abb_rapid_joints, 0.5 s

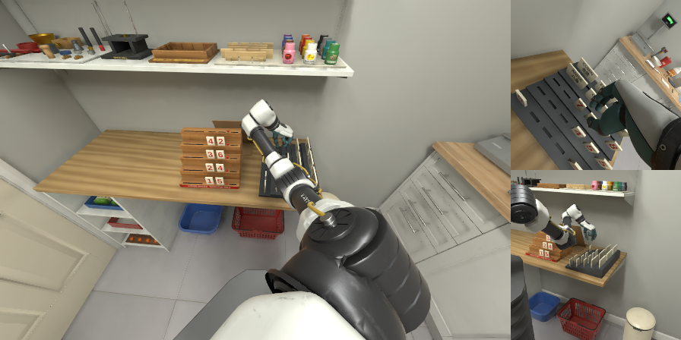R joints 37 35 66 -12 -110 92, 430 -614 183, 3 -4 -100, -48 -88 2, 18, tips 15 31 124, 24 63 125, 6 64 126, -10 40 66, -22 39 59. Torso joints 441. Base. Head -45 46. Camera 50 -63 686, 49 -49 -72, -70 -71 0
MoveAbsJ [37.4,35.3,65.9,-11.6,-109.6,92.0], vmax, fine, tool0;
g_MoveTo 17.9;
Set_thumb [15.0,30.6,124.1];
Set_index [23.5,63.2,125.5];
Set_middle [6.3,63.8,125.7];
Set_ring [-9.8,40.4,65.6];
Set_little [-21.7,38.9,59.1];
Set_torso [441.4];
Set_base [0.0,0.0,0.0];
Set_head [-44.8,45.7];

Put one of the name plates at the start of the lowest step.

MoveAbsJ [37.9,41.4,50.5,-6.7,-109.3,105.3], vmax, fine, tool0;
g_MoveTo 18.2;
Set_thumb [15.1,30.4,124.1];
Set_index [23.5,63.7,125.5];
Set_middle [6.2,63.6,125.6];
Set_ring [-9.9,40.0,65.2];
Set_little [-21.1,38.8,58.3];
Set_base [0.0,-0.1,0.0];
Set_head [-44.6,45.7];
